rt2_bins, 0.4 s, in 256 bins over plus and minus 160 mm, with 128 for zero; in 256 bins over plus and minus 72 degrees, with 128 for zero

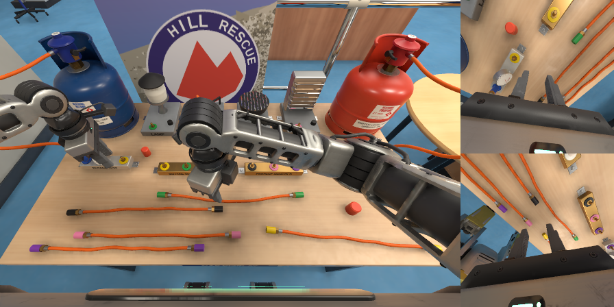R 305 21 913, -4 -11 -99, 91 -41 1, 37. L 417 350 879, 3 -6 -100, -92 -39 0, 34. Base. Head 0 54. Camera 113 0 1324, 58 0 -81, 0 -100 0

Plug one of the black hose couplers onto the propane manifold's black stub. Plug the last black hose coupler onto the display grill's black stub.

0 124 140 98 109 136 149 169 81 177 108 170 144 114 169 128 128 128 128 128
